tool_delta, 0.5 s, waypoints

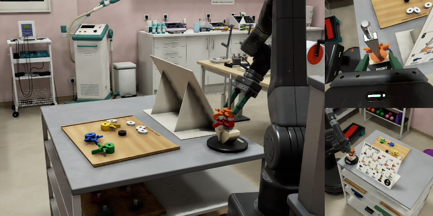R 245 385 1280, -56 81 -17, -28 0 96, 58. Base. Camera 528, 0 29 96, 100 0 0

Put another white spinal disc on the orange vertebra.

R576514436488499517500 B500500500
